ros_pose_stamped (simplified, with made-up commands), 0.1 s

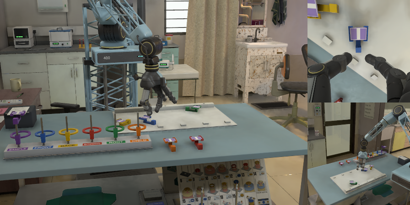R 661 71 79, -2 3 -100, -58 81 4, 28, tips 0 -27 176, 30 124 157, 0 24 178, -30 123 159. Base. Camera 2092 -330 524, -93 26 -27, 27 96 -1
pose: {position: {x: 0.6609, y: 0.0713, z: 0.0789}, orientation: {x: 0.306, y: -0.952, z: -0.018, w: 0.004}}
gripper: {position: 0.0279}
thumb: {thumb_x: 0.0000, thumb_y: -0.0269, thumb_z: 0.1760}
index: {index_x: 0.0303, index_y: 0.1244, index_z: 0.1573}
middle: {middle_x: 0.0000, middle_y: 0.0244, middle_z: 0.1779}
ring: {ring_x: -0.0303, ring_y: 0.1227, ring_z: 0.1588}
base: {forward: 0.0000, left: 0.0000, turn_left: 0.000}

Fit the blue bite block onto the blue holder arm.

pose: {position: {x: 0.6611, y: 0.0712, z: 0.0727}, orientation: {x: 0.335, y: -0.942, z: -0.016, w: 0.001}}
gripper: {position: 0.0281}
thumb: {thumb_x: 0.0000, thumb_y: -0.0276, thumb_z: 0.1761}
index: {index_x: 0.0303, index_y: 0.1251, index_z: 0.1567}
middle: {middle_x: 0.0000, middle_y: 0.0249, middle_z: 0.1778}
ring: {ring_x: -0.0303, ring_y: 0.1253, ring_z: 0.1572}
